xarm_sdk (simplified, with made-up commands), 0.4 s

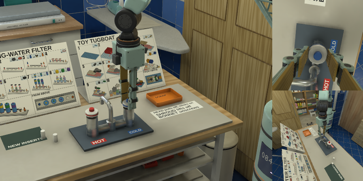R 499 -442 137, 0 0 -100, 1 100 0, 48. Camera 1171 810 886, -44 -78 -44, -87 49 1
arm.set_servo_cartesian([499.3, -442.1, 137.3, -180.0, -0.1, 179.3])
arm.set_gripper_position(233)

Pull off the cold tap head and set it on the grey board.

arm.set_servo_cartesian([492.2, -442.2, 165.9, -179.9, 0.0, 179.2])
arm.set_gripper_position(186)
